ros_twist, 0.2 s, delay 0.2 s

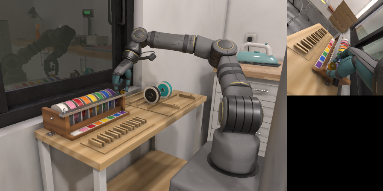R 483 21 75, 0 0 -100, 15 99 0, 20, tips 13 17 105, 13 62 105, 5 36 63. Base. Camera -76 667 322, 55 -78 -30, -81 -58 2

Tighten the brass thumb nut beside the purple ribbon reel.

twist: {linear: {x: 0.003, y: -0.001, z: 0.000}, angular: {x: 0.00, y: 0.00, z: 0.00}}
gripper: {position: 0.015}
thumb: {thumb_x: 0.000, thumb_y: 0.025, thumb_z: 0.000}
index: {index_x: -0.003, index_y: -0.022, index_z: -0.002}
middle: {middle_x: 0.000, middle_y: 0.000, middle_z: 0.000}
cmd_vel: {linear: {x: 0.000, y: 0.000}, angular: {z: 0.00}}
